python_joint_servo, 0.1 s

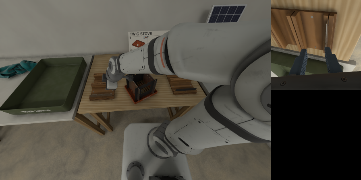R joints -43 -7 133 24 25 -75, 339 315 134, 24 46 -85, -95 -8 -31, 34. Torso joints 343. Base. Camera -4 150 564, 58 0 -81, 0 -100 0
arm.servo_j([-0.754, -0.120, 2.329, 0.417, 0.441, -1.313])
arm.gripper.move(0.034)
torso.move(0.343)
base.move(0.000, 0.000, 0.000)

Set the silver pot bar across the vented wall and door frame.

arm.servo_j([-0.722, -0.013, 2.288, 0.708, 0.524, -1.531])
